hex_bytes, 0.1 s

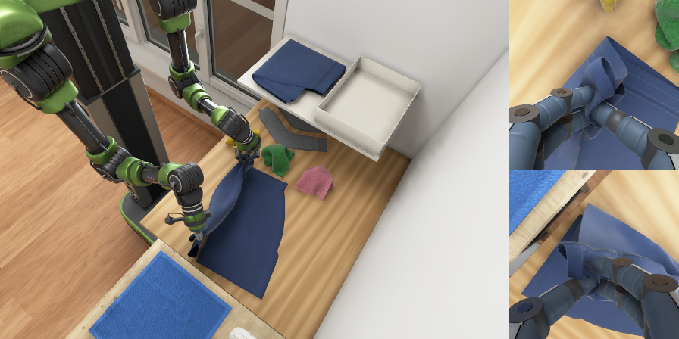R -130 1005 372, 0 100 1, -27 -1 96, 0, tips 0 -5 145, 12 6 147, -12 8 147. L 23 1099 712, -5 100 2, 100 5 1, 0, tips 0 5 143, 12 -9 146, -12 -8 146. Base. Camera 1241, 4 85 52, 100 -5 0

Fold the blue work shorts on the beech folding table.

7A47AB8337FF8007D8FFF8008008008008008008008008007E3842810821819805FFF800800800800800800800800800800800800
